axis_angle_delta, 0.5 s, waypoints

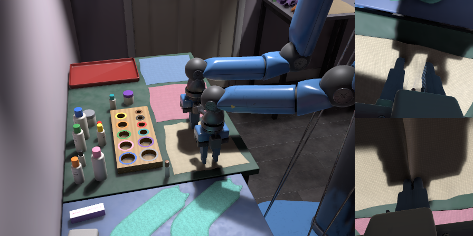R 399 -348 813, 0 0 -100, 97 -24 0, 2. L 444 -165 822, 0 -1 -100, 97 -23 0, 28. Base. Camera 892 489 1565, -36 -71 -60, -89 45 1

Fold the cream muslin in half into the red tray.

right position: 0.0 0.0 -0.4; rotation: 0.89 0.35 0.28 0.2; gripper: 0.0
left position: 0.1 0.0 -0.6; rotation: 0.85 0.05 0.53 0.1; gripper: 5.0
